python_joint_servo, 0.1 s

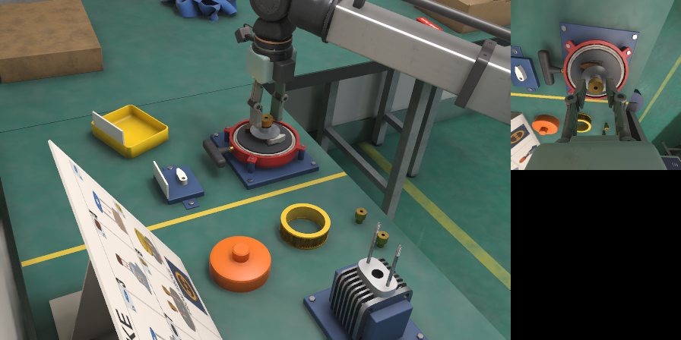R joints -36 98 164 196 0 -97 -152, 710 475 90, 0 0 -100, 14 -99 0, 33. Torso joints 539. Base. Camera -44 912 643, 69 -39 -62, -45 -89 6
arm.servo_j([-0.625, 1.703, 0.164, 0.196, -0.001, -1.700, -2.661])
arm.gripper.move(0.033)
torso.move(0.539)
base.move(0.000, 0.000, 0.000)

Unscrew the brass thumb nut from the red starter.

arm.servo_j([-0.625, 1.703, 0.164, 0.196, -0.003, -1.701, -2.009])
